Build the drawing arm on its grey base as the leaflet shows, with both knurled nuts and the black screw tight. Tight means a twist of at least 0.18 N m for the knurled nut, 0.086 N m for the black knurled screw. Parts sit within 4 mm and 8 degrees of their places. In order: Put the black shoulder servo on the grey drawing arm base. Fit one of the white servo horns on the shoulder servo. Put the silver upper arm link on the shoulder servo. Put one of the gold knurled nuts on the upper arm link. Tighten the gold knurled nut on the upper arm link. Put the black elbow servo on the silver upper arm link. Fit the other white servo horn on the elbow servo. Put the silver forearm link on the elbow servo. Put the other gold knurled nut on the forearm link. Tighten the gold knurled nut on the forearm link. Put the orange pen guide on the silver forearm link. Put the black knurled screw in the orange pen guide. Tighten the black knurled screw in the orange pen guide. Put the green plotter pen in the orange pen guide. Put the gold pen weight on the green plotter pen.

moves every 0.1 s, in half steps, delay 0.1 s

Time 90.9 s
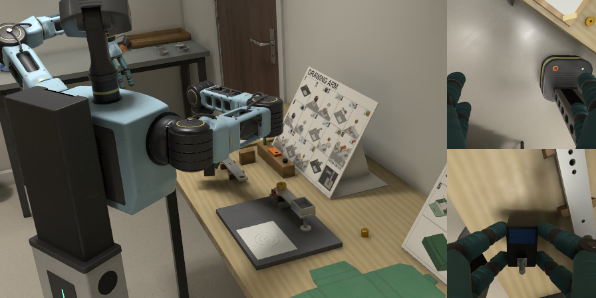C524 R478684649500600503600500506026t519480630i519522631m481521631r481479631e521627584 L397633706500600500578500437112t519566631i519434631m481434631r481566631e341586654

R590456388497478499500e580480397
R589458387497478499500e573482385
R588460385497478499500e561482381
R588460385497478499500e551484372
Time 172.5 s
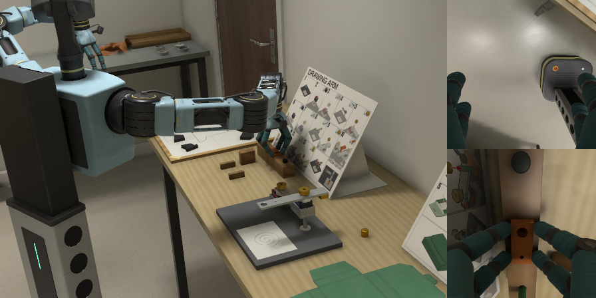C524 R524692682500600500406500466020t518483631i519520631m481519631r481482631e505631607 L365633759500600500577500437112t519566631i519434631m481434631r481566631e309586707

Rt500504498
hold
hold
hold
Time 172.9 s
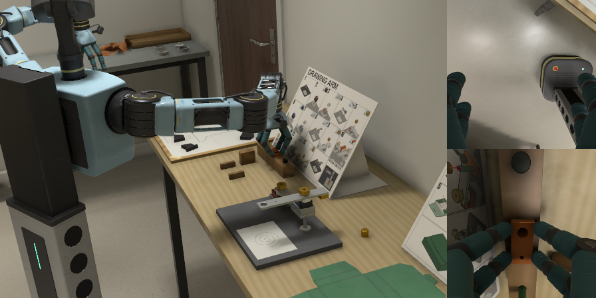C524 R524692682500600500406500466020t518483631i519520631m481518631r481482630e505631607 L365633759500600500577500437112t519566631i519434631m481434631r481566631e309586707

R499482498
R499466498
R499454498
R498454496
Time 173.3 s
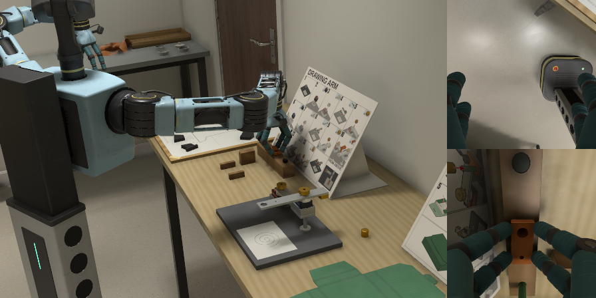C524 R524687682500600500406501466020t518483630i519520631m481518631r481482630e505630607 L365633759500600500577500437112t519566631i519434631m481434631r481566631e309586707

R498468496
hold
hold
hold
